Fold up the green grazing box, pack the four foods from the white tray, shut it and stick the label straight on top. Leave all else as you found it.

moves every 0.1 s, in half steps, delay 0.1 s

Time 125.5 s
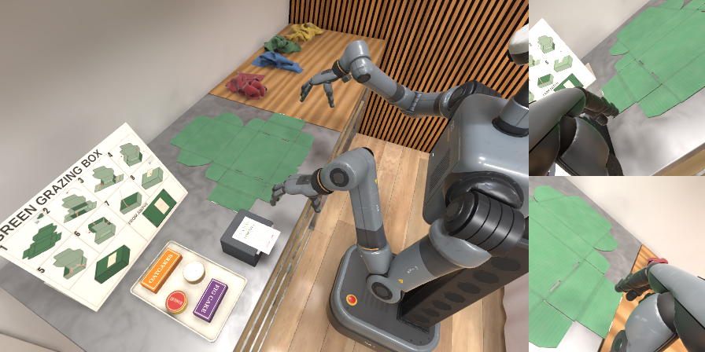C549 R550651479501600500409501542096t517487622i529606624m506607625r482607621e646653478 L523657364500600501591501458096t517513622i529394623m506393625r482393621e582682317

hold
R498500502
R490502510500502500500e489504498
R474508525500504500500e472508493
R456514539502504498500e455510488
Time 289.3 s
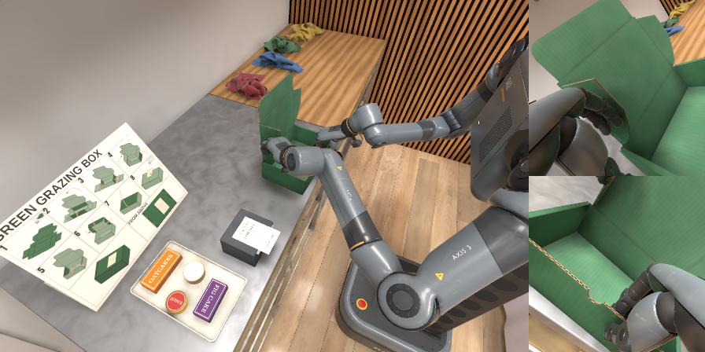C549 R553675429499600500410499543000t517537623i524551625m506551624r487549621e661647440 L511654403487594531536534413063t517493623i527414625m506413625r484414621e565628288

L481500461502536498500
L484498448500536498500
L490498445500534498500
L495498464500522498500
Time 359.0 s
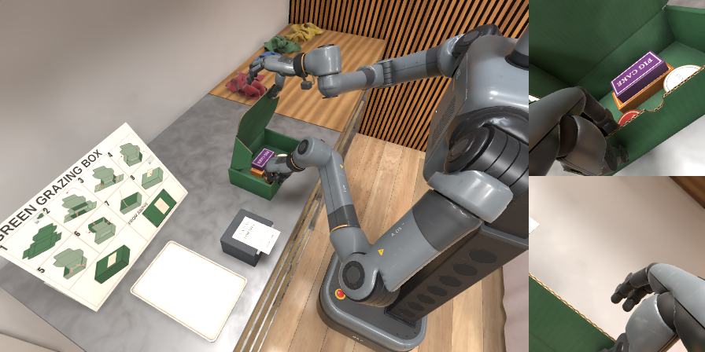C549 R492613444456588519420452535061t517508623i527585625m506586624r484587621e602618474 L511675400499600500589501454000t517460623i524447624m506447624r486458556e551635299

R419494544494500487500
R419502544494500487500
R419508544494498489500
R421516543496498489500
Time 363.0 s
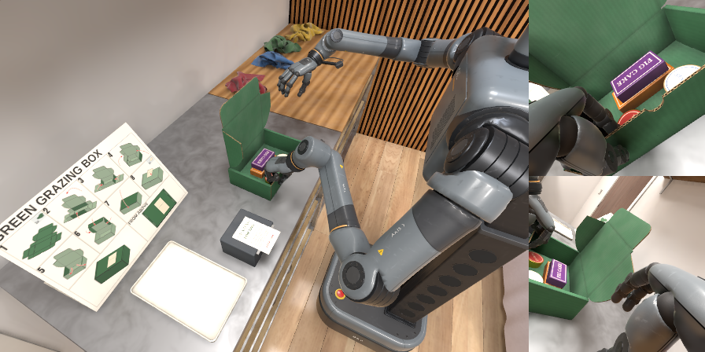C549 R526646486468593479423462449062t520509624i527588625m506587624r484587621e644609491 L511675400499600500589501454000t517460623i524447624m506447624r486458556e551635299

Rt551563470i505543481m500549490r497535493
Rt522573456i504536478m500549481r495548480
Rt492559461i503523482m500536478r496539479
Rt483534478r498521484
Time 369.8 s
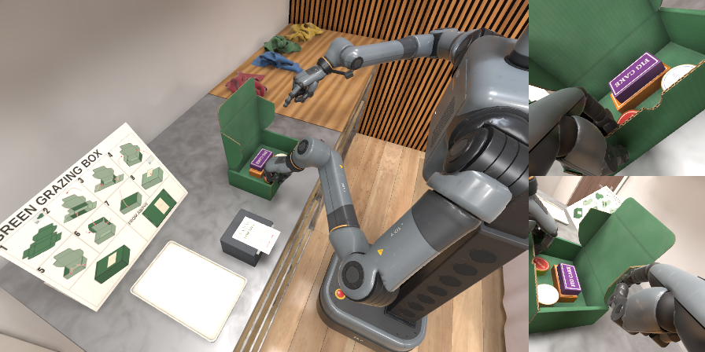C549 R531644466477597492410475465000t535577594i530610621m506540565r487538559e652601493 L511675400499600500589501454000t517460622i524447624m506447624r486458556e551635300

Rt500498502
Rt498485515i500499501m500498511r500498505
Rt493453530i500497502m500511540r501499527
Rt488427527i500496502m500542556r499521555
Rt486432515i500497502m500566546r496556556
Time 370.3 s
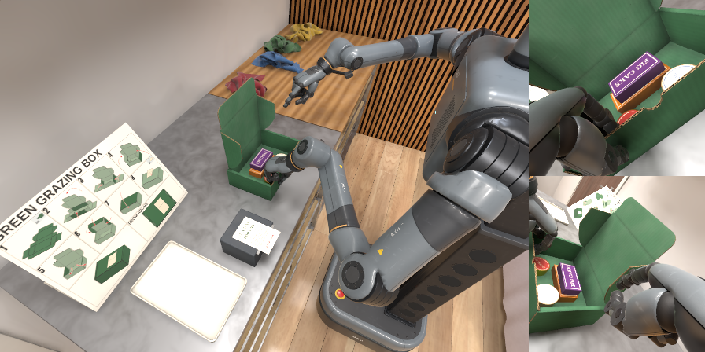C549 R531644466477597492410475465000t534562610i529610621m506538579r487535567e651601493 L511675400499600500589501454000t517460622i524447624m506447624r486458556e551635300

Rt487450499m500556521r494569534
Rm500531503r496545509
Rt496488497m500511499r498518499
Rr499509498
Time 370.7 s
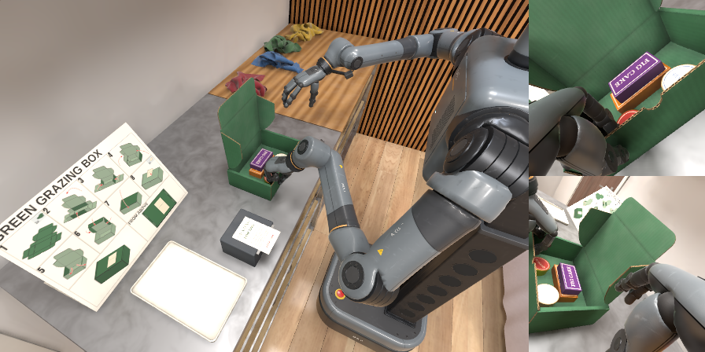C549 R531644466477597491410475465096t518491623i529607623m506603625r483598623e651601493 L511675400499600500589501454000t517460622i524447624m506447624r486458556e551635300

hold
hold
R481476473499514496500t500505502i499495502m500496500r500496500
R462448448499528494500
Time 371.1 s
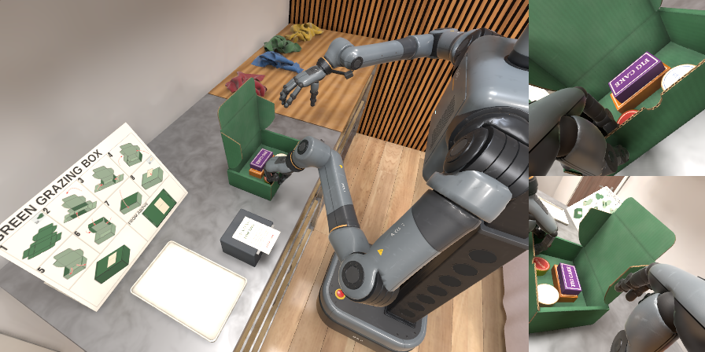C549 R531644466477597491410475465096t517487622i529607623m506606625r482607621e651601493 L511675400499600500589501454000t517460622i524447624m506447624r486458556e551635300

R452432440501534496500m500496499
R451430444502536498500t500505501i499495500m500496500r500496500
R452428450500536502500t499506500m500495500r500496500
R451426456499534504500i500496499m500494500r500496500
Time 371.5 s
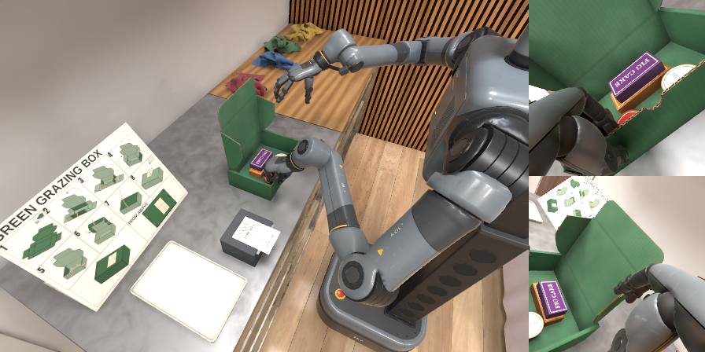C549 R523632455479598497403479486091t517493624i528600625m506601624r483601621e639608491 L511675400499600500589501454000t517460622i524447624m506447624r486458556e551635300

R450426458499534506500t500504500i500496500m500495500r500496500
R448426461501534506500t500504500i500495500m500495500r500496500
R448428461501534504500t500505500i499494500m500495500r500496500
R444430464501534504500m500495500r500496500
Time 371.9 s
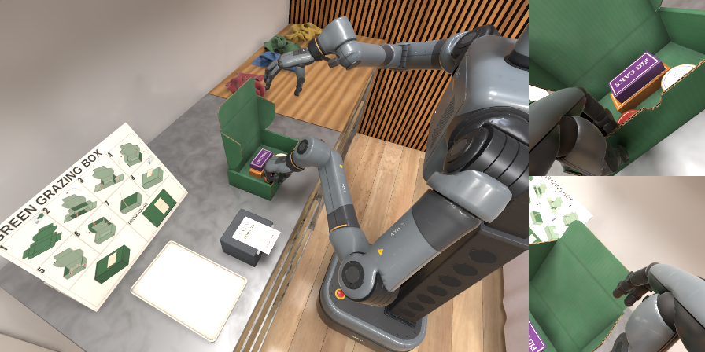C549 R512615446475597503404475512079t517499624i528594625m506595624r483596621e618610487 L511675400499600500589501454000t517460622i524447624m506447624r486458556e551635300

R429444479501532504500t500504500i500495500m500495500r500496500 Lt506471486
R414462498500528502500t500505500i499494500m500495500r500496500
R403480514500522500500m500495500r500496500
R406498519500518498500t500504500i499495500m500495500r500496500
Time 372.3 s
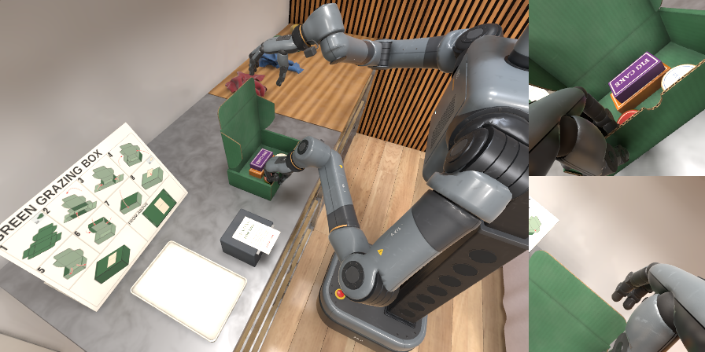C549 R498603441475596509410473534067t517504624i527588625m506589624r483591621e596604479 L511675400499600500589501454000t517460623i524447624m506447624r486458556e551635300

R438532516497512492500t500504500i499495500m500495500r500496500
R471562509494504489500t500504500i500495500m500495500r500495500
R491574506494500489500t500504500i500495500m500495500r500495500
R498564502494500491500t500504500i500495500m500495500r500495500e510516500
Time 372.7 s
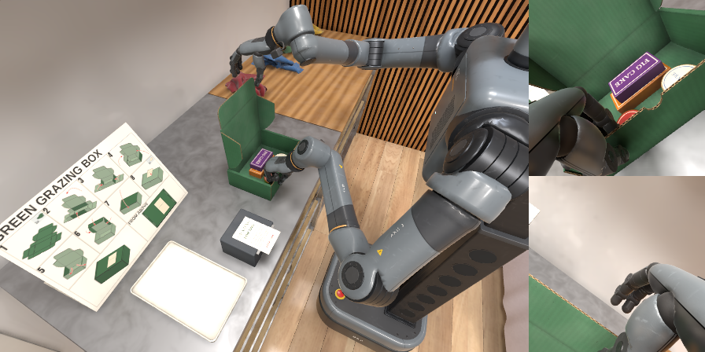C549 R485608444481598509412479543056t517509624i527581625m506583625r484586621e587602472 L511675400499600500589501454000t517460623i524447624m506447624r486458556e551635300

R498538500t500504500i500495500m500495500r500495500
R498516500t500504500i500495500m500495500r500495500
Rt500504500i500495500m500495500r500495500
Rt500504500i500495500m500495500r500495500
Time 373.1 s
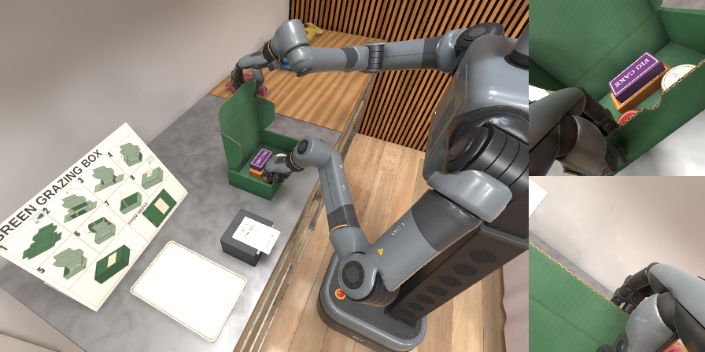C549 R485617444485599507411484544045t517514624i526575625m506576625r484580621e588604472 L511675400499600500589501454000t517460623i524447624m506447624r486458556e551635300

Rt500504500i500495500m500495500r500495500
Rt500504500i500495500m500495500r500495500
Rt500505500i500495500m500495500r500494500
Rt500505500i500495500m500495500r501494500
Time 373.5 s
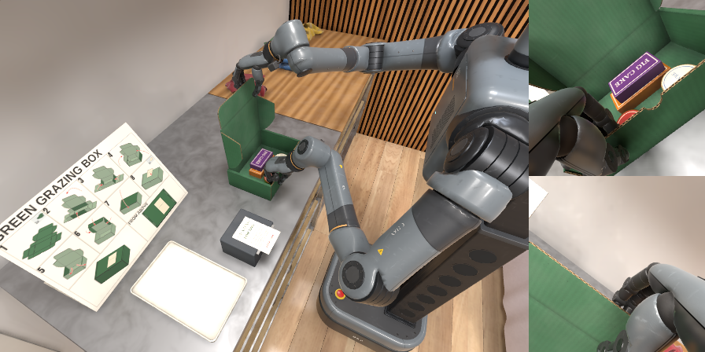C549 R485617444485599507411484544035t517518624i526569625m506570625r485574621e588604472 L511675400499600500589501454000t517460623i524447624m506447624r486458556e551635300

Rt500505500i500495500m500495500r501494500
Rt500505500i500495500m500495500r501494500
Rt500505500i500495500m500495500r501494500
Rt500505500i500495500m500495500r501494500
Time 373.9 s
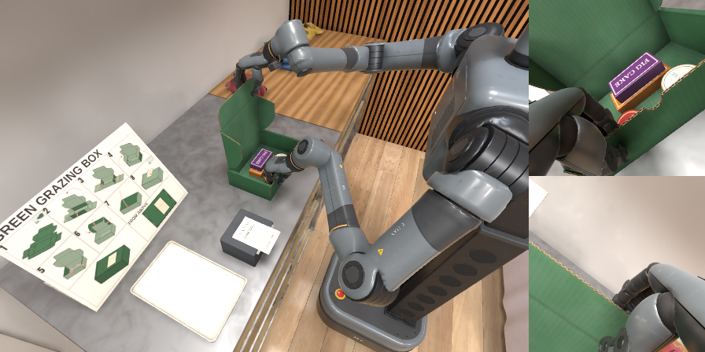C549 R485617444485599507411484544023t517524624i525563625m506564625r486566621e588604472 L511675400499600500589501454000t517460623i524447624m506447624r486458556e551635300

Rt500505500i500495500m500495500r501494500
Rt500505500i499495500m500495500r501494500
Rt500506500i499495500m500495500r501494500
Rt499506500i499494500m500495500r501494499
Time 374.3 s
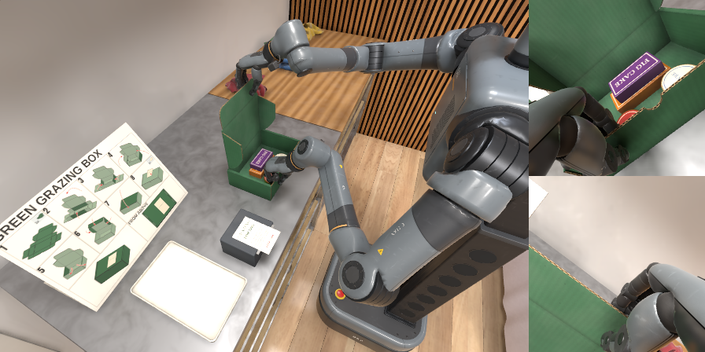C549 R485617444485599507411484544011t517530624i524557625m506558625r486559621e588604472 L511675400499600500589501454000t517460623i524447624m506447624r486458556e551635300

Rt499506500m500495500r500495499
Rt500506500m500496500
R498502500502500502500t500502499i500498499m500499499r500497500
R502502500506500513500t502513496i499492497m500497498r500499499
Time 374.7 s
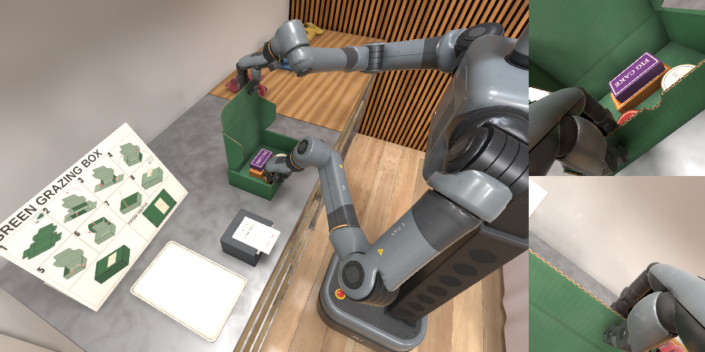C549 R485617444485599507411484543001t516535624i524552625m506553625r487553621e588604472 L511675400499600500589501454000t517460623i524447624m506447624r486458556e551635300

R506502499513500526500t503524489i499485493m500494496r500496498
R504504499516500532500t504532484i498481491m500491495r500495498
R498504502516502532500t504531485r500496498
R487506506516502532500r500495498
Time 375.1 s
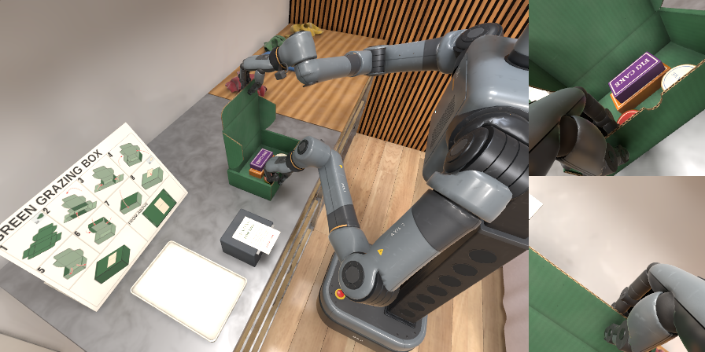C549 R485617444470594514415467541000t516537623i524551625m506552624r487553621e593608474 L511675400499600500589501454000t517460623i524447624m506447624r486458556e551635300

R479508510516500534500
R478512512516500534500
R480516512516500534500
R480518512517500536500e514518499
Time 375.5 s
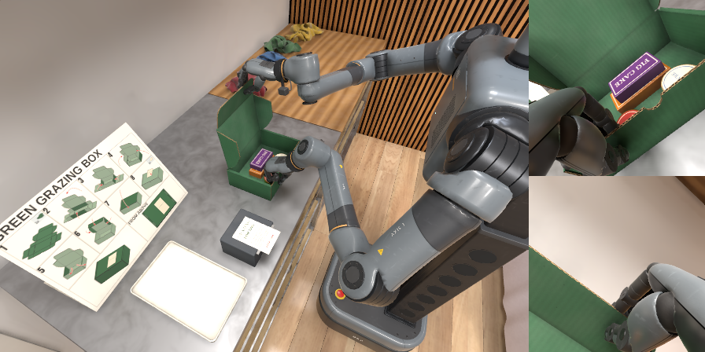C549 R482618445449583524426444537000t516537623i524551625m506552624r487553621e597613475 L511675400499600500589501454000t517460623i524447624m506447624r486458556e551635300

R480520512519502535500
R483524509519502535500
R489524506516500534500
R498526502517500536500
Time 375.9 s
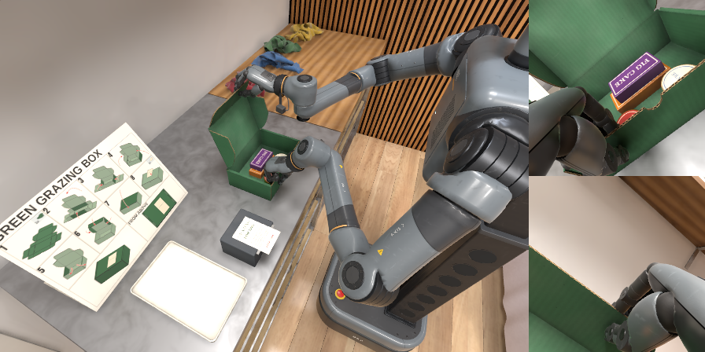C549 R478621447432565534442424529000t516537623i524551625m506552624r487553621e600617474 L511675400499600500589501454000t517460623i524447624m506447624r486458556e551636300

R506532499517500536500
R517540493516500532500
R526544487515500526500
R519534490509500517500t505528487i498480491r501493497
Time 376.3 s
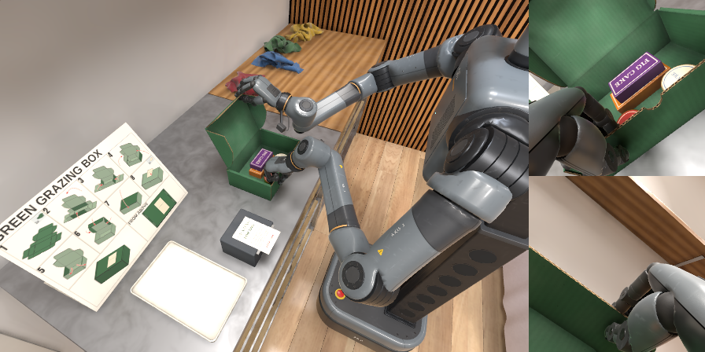C549 R480625446418542540462409519000t516538623i524552625m506552624r487553621e602621472 L511675400499600500589501454000t517460623i524447624m506447624r486458556e551635300

hold
hold
hold
hold
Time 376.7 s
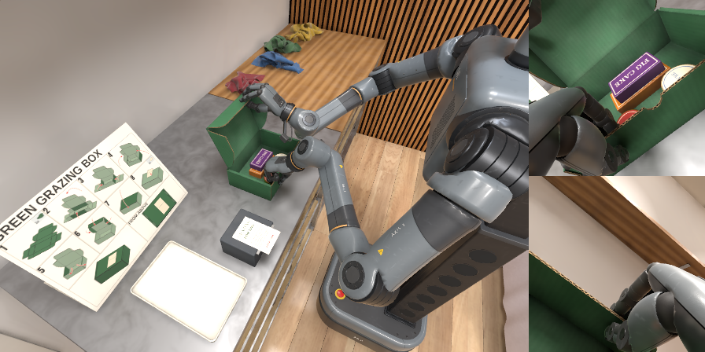C549 R483628445415534541470406514000t516538623i524551625m506552624r487552621e604623471 L511675400499600500589501454000t517460623i524447624m506447624r486458556e551635300

R502514500497502494500t502516494i499490496m500496498r500498499
R508520497494502489500t500501500i500499500m500499500r500500501e509502502
R511524494492500487500t500499500i500501500m500501500r500501500e511502504
R511524496494500487500t500499500i500502500m500502500r500502500
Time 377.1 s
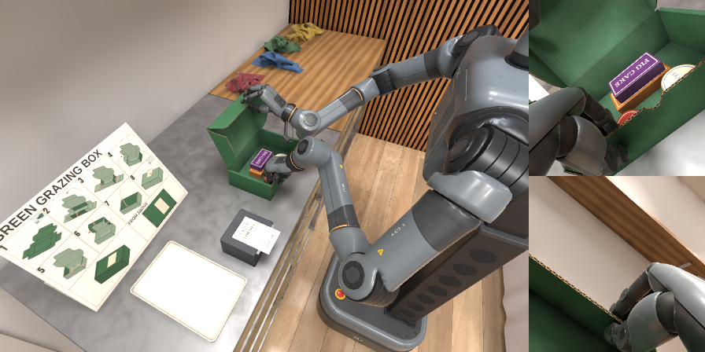C549 R484629444416537541467407516000t516537623i524552625m506552624r487552621e604623472 L511675400499600500589501454000t517460623i524447624m506447624r486458556e551635300

R509524496494502487500t500498499i500502499m500502499r500503500
R508524497494502487500t500498499i500502499m500502499r500503500
R508524497494500487500t501493499i501511498m500509499r499508500
R508526497494500487500t501487500i502517496m500511499r499510499
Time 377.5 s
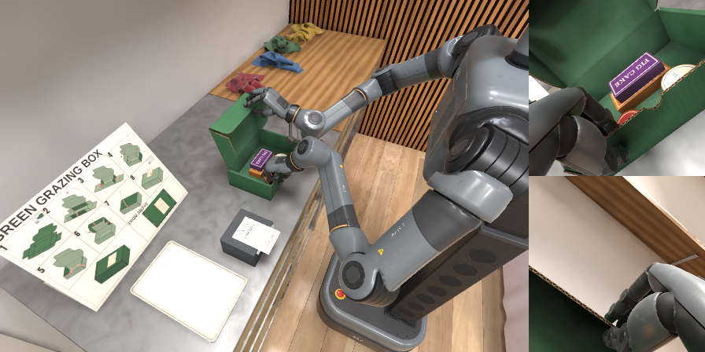C549 R487633443420545539460411520007t516533623i524556627m506557624r487555621e607624472 L511675400499600500589501454000t517460623i524447624m506447624r486458556e551635300

R506524497494502487500t501481500i502521495m500515499r499514500
R506522497494502487500t500482500i502525496m500518499r499516500
R506522497494500487500t500483501i502517501m500522499r498522500
R506522499494500489500i501508503m500525498r498519499
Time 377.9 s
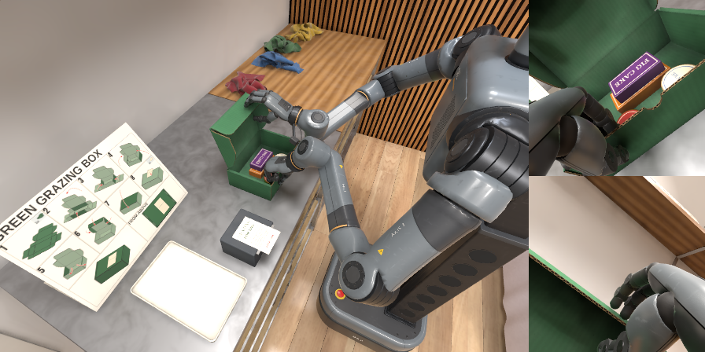C549 R489637441424553537453415523044t517516623i527579622m506575623r485572621e609626472 L511675400499600500589501454000t517460623i524447624m506447624r486458556e551635300

R506524499494500489500t500495500m500519498r499516498
R506524499492500487500m500507500r499510498
R504528499494502487500m500493502r500502500
R502528500494502487500i499493501m500489503r500495501
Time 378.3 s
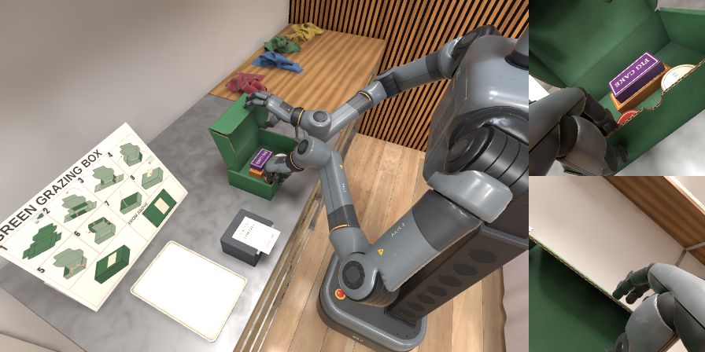C549 R491641440428560535446420526073t517506624i528592624m506599622r483594619e610627472 L511675400499600500589501454000t517460623i524447624m506447624r486458556e551635300

R502524500i499492501m500491502r501493502
R502516500497500492500i499492501m500492501
Rm500492500r500497501
R496508503m500493500
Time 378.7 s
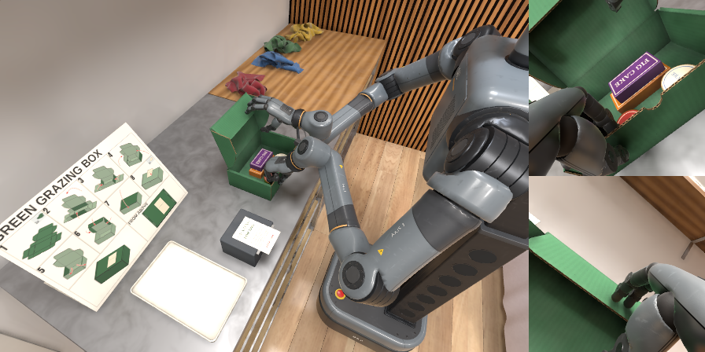C549 R493644440431564533442423528066t517506623i527587625m506592625r484589621e611628471 L511675400499600500589501454000t517460623i524447624m506447624r486458556e551635300

Rm500494500r500499500
Rm500495500
Rm500495500
R498508502497498496500i500499500 Lt504478491i499511496m500511495
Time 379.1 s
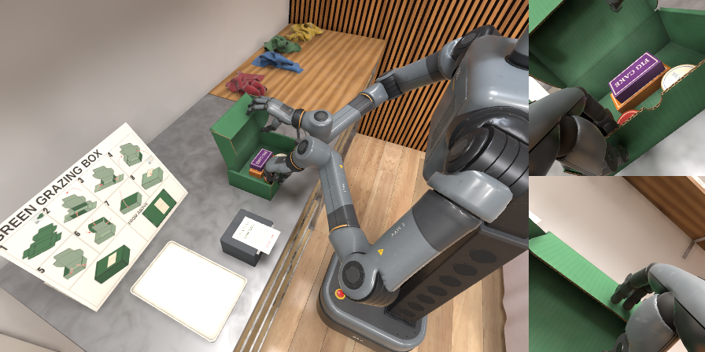C549 R493644440431565533442424528063t517506623i527585625m506588625r484587621e611628471 L511675400499600500589501454000t517460623i524447624m506447624r486458556e551635300

R510508500497486492500i500500499e517484525 Lt501492498i500504499m500504499
R526508499495474487500i500502499e537470544 L502516498500500498500t500501500i500499500m500499500
R544502494492470481500i500503500e548464550 L502512498500506498500t500501500
R557496487491472475500e552460549 L501502496500510498500t500502499i500498499m500498499
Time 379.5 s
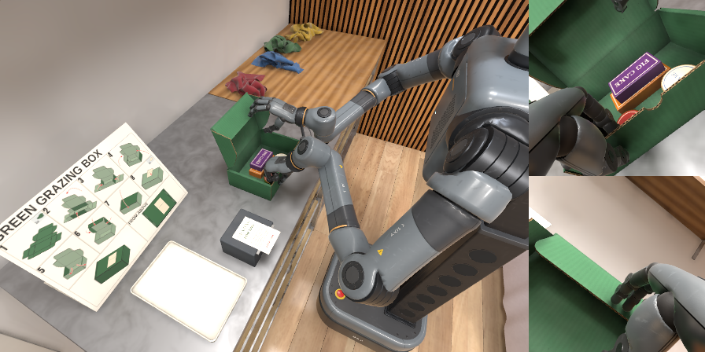C549 R497645439432570523434428522062t517506623i527585624m506585625r484587621e618623479 L511676400499600500589501454000t517461623i524445624m506445624r486457556e551635299

R566486484493476473500m500499500e548452548 L501494496t500502500i500498500m500498500
R568474485493480471500 L499492496500502500500t500503500i500497500m500497500
R563456486492488467500m500502500 L496494489i500497500m500497500
R551438489491498465500m500503500 L493500483m500498500
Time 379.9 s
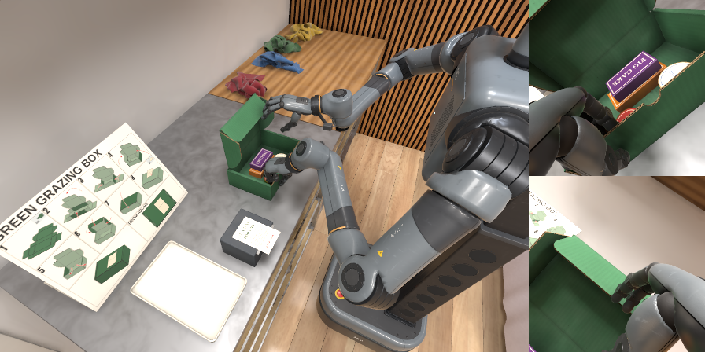C549 R510642436442581510420442514062t517506623i527587625m506584625r484588621e625615487 L511675399500600500587500450005t517463623i524442624m506443624r486457556e551634298

R525428481493508465500m500503500e455442519 L490508481t500501500i500499500m500498500r500501504
R501428473493516465500e419454501 L491514485t500502500r500502506
R481428473492520467500e399462484 L494524489r500501504
R465434476492520469500 L497532494r500501503
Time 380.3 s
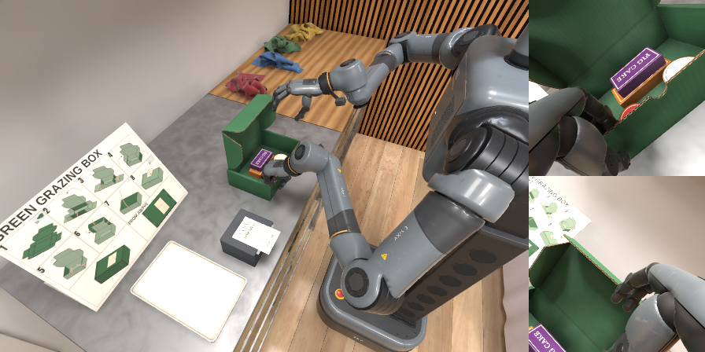C549 R517629432464593507409464520064t517506623i527587625m506587625r484587621e618603490 L510676396499600500586501450009t517465623i525440624m506440624r487459558e551633295

R435450490493518471500 L500534498r500500505
R405470503493516475500 L504532501
R388486513492514479500 L507532507r500501507
R388494519492512481500 L510532512r500501508
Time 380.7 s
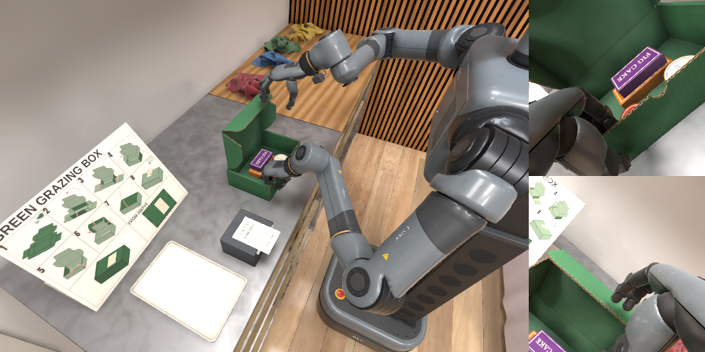C549 R506618430486599505407485534064t517506623i527587625m506587625r484587621e597597483 L509676396497600499586503450010t517467623i525440624m506440624r487459557e551634296

R386494523493512483500e427464444 L513530514r500500509
R396496521494512487500 L515528514r500500509
R436498516497508492500 Lr500500510
R475500509 L511524504r500500510
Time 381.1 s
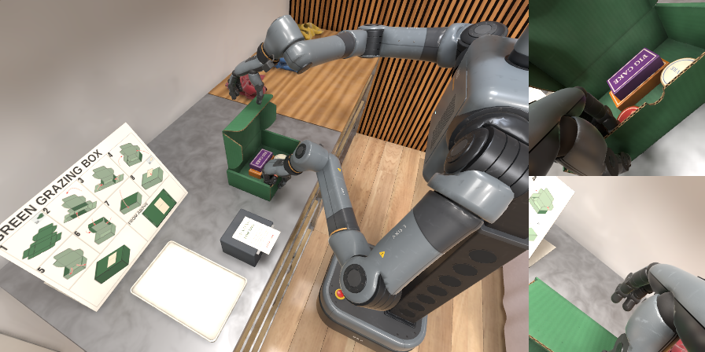C549 R483616433500600500410500543064t517506623i527587625m506587625r484587621e580590470 L510677399498600499587502450010t517467623i525440624m506440624r487459558e551634298

R495500507 L508516497r500500511
L502504489r500500512
L498466488r500500511e491486483
L493428485r500499509e481478483
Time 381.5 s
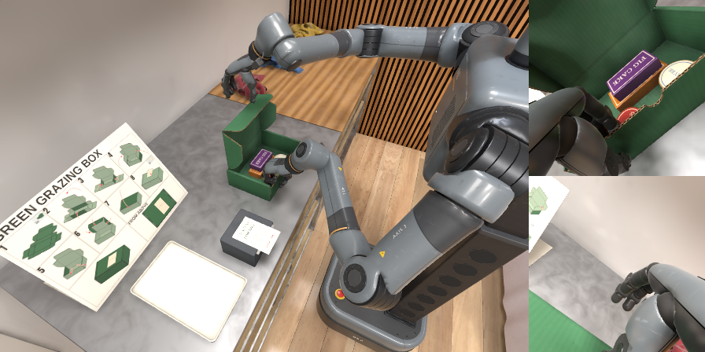C549 R481616434501600499410501544064t517506623i527587625m506587625r484587621e579589469 L510675398499600499586501450010t517467623i525440624m506440624r487460564e551634297

R495500497 L485408472507502503500r500500499
R499498496 L480416449508504509500i500499500m500499500r500501495
L472438426509504515500t500500501
L466456417511504516500
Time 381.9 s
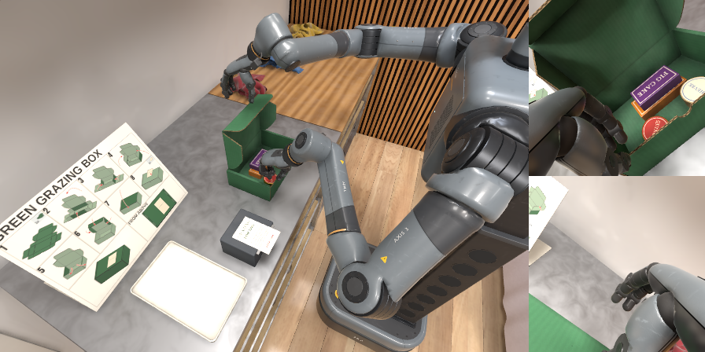C549 R480616434500600499410501544064t517506623i527587625m506587625r484587621e579589468 L507659392496600502586504449010t517467623i525440624m506440624r487459569e549628290

L478480445508504511500r500500499
R500502502 L492494481
hold
hold
